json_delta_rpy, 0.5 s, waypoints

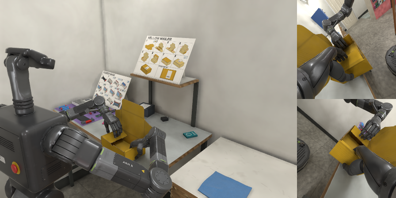R 440 -184 15, 3 15 -99, 12 98 15, 2, tips 18 44 121, 23 61 125, 4 60 124, -12 60 120, -28 59 109. L 488 24 71, -6 -22 -97, 25 94 -23, 60, tips 15 -9 125, 21 -86 125, 4 -84 125, -12 -85 121, -28 -87 109. Base. Camera -376 -771 720, 80 50 -34, 53 -85 0

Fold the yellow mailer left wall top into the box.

{"right": {"position": {"x": -3.9, "y": -1.7, "z": -21.9}, "rotation": {"roll": -1.6, "pitch": 0.8, "yaw": 0.1}, "grip": 0.00, "thumb": {"thumb_x": 1.3, "thumb_y": 23.8, "thumb_z": -12.3}, "index": {"index_x": -2.4, "index_y": -19.8, "index_z": -8.2}, "middle": {"middle_x": 0.3, "middle_y": -7.1, "middle_z": -2.8}, "ring": {"ring_x": 0.1, "ring_y": -1.5, "ring_z": -0.5}, "little": {"little_x": 0.3, "little_y": -1.1, "little_z": -0.3}}, "left": {"position": {"x": 0.2, "y": -4.4, "z": -32.9}, "rotation": {"roll": 3.4, "pitch": -1.0, "yaw": -1.7}, "grip": 0.52, "thumb": {"thumb_x": 0.1, "thumb_y": -8.6, "thumb_z": 0.0}, "index": {"index_x": 0.0, "index_y": 5.7, "index_z": 0.5}, "middle": {"middle_x": 0.0, "middle_y": 0.7, "middle_z": 0.0}, "ring": {"ring_x": 0.0, "ring_y": 6.5, "ring_z": 0.0}, "little": {"little_x": 0.8, "little_y": 6.2, "little_z": 0.1}}}
